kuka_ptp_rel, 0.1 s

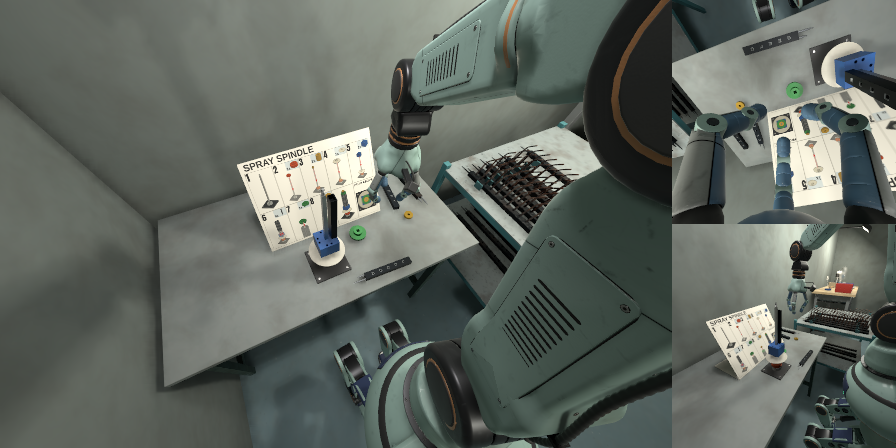R joints 16 -3 117 5 55 -62, 348 -95 286, 2 2 -100, 74 67 3, 46, tips 0 -31 147, 27 16 147, -27 15 147. Torso joints 192. Base. Camera 41 181 728, 51 -23 -83, -41 -91 0

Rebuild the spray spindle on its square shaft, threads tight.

PTP_REL {A1 0.28, A2 2.11, A3 -0.27, A4 -1.91, A5 0.44, A6 9.71}
GRIP(46.0)
